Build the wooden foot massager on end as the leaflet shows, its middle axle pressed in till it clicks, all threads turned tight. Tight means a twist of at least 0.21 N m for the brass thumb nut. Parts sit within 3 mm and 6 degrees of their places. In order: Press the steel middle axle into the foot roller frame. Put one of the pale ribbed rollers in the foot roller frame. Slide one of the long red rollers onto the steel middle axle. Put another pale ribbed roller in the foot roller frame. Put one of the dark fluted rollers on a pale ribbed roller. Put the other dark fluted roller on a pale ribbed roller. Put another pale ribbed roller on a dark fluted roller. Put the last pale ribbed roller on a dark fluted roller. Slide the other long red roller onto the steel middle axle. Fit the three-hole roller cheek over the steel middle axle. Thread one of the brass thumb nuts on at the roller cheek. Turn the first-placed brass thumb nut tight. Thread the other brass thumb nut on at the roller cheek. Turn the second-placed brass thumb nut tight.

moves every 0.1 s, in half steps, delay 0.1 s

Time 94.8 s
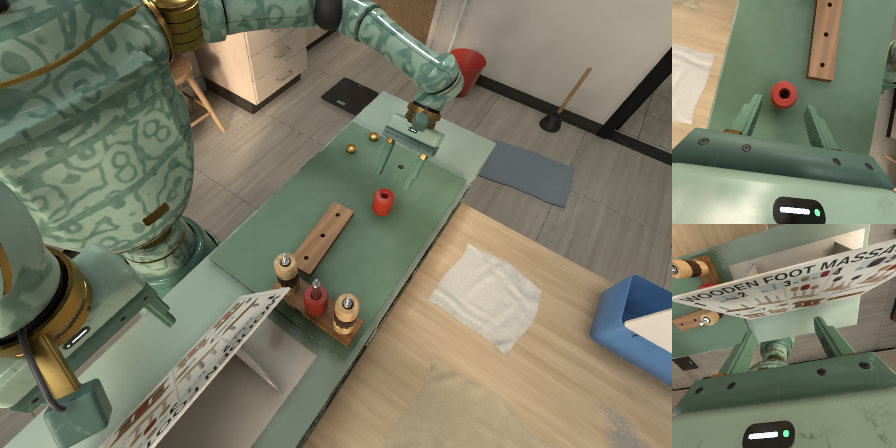C558 R450594267500600499442500418080e380545250 L535647371470584455417500556059e499591444

L482558473
L483552475
L488536483e502508490
L492518490
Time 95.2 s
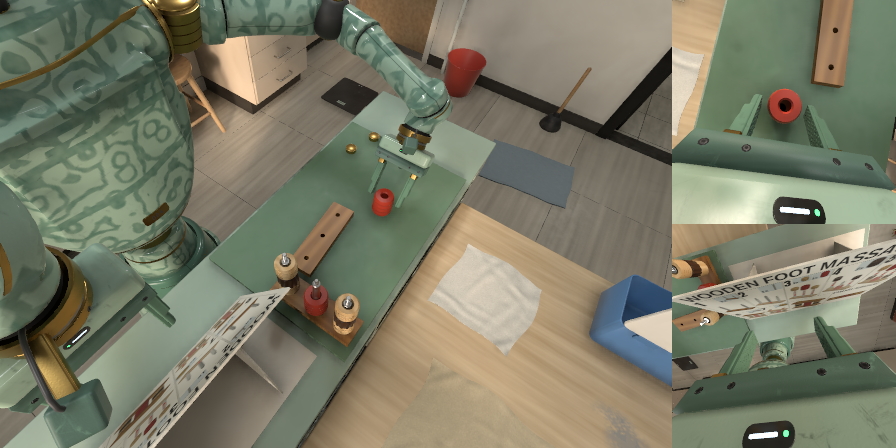C558 R450594267500600499442500418080e380545250 L532657367469584455417500556059e500596441

hold
hold
L500498502
L500498502500500500460
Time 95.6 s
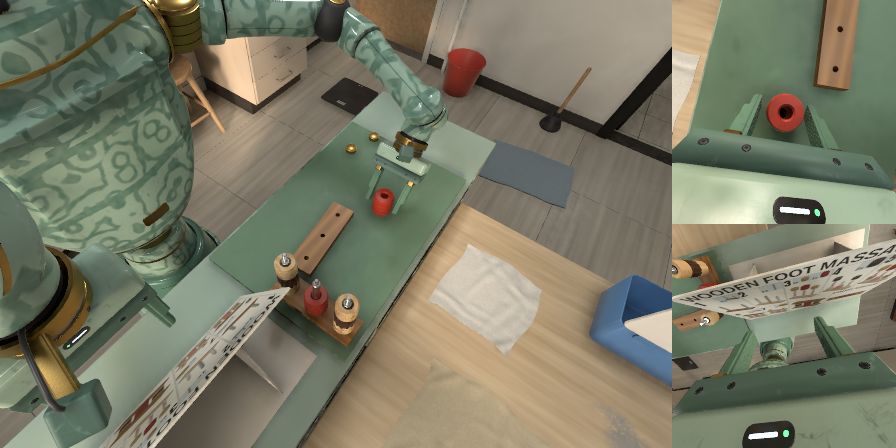C558 R450594267500600499442500418080e380545250 L531660365470584455417500556059e500596440

L500498500500500500460
L500500500500500500460
L500498500500500500490
L500496502500500500490
L500486500500500500490
